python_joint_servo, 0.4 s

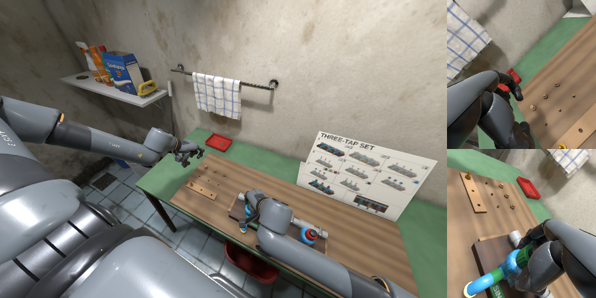R joints 38 35 -79 120 11 -68 60, 409 71 107, 1 -1 -100, 80 60 0, 36, tips 17 20 123, 26 73 125, 6 72 124, -13 40 61. L joints -9 117 -35 125 17 -10 87, 455 385 182, 1 0 -100, -99 16 -1, 22, tips 18 -20 108, 26 -73 109, 6 -44 75, -13 -40 66. Torso joints 743. Base. Camera 121 39 702, 63 35 -69, 48 -88 0
right.servo_j([0.669, 0.612, -1.380, 2.097, 0.189, -1.193, 1.049])
right.gripper.move(0.036)
right.move_thumb(0.017, 0.020, 0.123)
right.move_index(0.026, 0.073, 0.125)
right.move_middle(0.006, 0.072, 0.124)
right.move_ring(-0.013, 0.040, 0.061)
left.servo_j([-0.162, 2.050, -0.604, 2.190, 0.298, -0.180, 1.511])
left.gripper.move(0.022)
left.move_thumb(0.018, -0.020, 0.108)
left.move_index(0.026, -0.073, 0.109)
left.move_middle(0.006, -0.044, 0.075)
left.move_ring(-0.013, -0.040, 0.066)
torso.move(0.743)
base.move(0.000, 0.000, 0.000)

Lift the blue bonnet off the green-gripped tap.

right.servo_j([1.046, 0.772, -1.525, 2.051, 0.971, -0.663, 0.148])
right.gripper.move(0.021)
right.move_thumb(0.018, 0.034, 0.121)
right.move_index(0.025, 0.065, 0.124)
right.move_middle(0.006, 0.067, 0.123)
right.move_ring(-0.013, 0.041, 0.058)
left.servo_j([-0.161, 2.047, -0.607, 2.188, 0.294, -0.180, 1.512])
left.move_thumb(0.017, -0.020, 0.108)
left.move_middle(0.006, -0.044, 0.074)
